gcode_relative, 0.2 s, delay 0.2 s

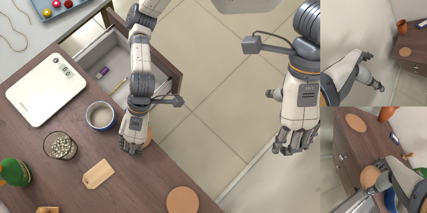R 418 -336 235, -9 -5 -100, 97 -25 -7, 89, tips 15 -5 125, 21 98 125, 4 99 126, -12 99 122, -28 98 106. L 472 -44 562, 0 0 -100, -100 0 0, 96, tips 15 12 123, 21 -106 124, 4 -106 125, -13 -107 122, -28 -104 102. Camera 610 -287 1155, -29 2 -96, 5 100 0

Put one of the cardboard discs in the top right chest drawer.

T1 G91 G1 X-0.1 Y-0.5 Z0.1 A0.0 B0.0 C0.0 S87.2
T1 M100 (middle) 0.5 -1.1 -0.3
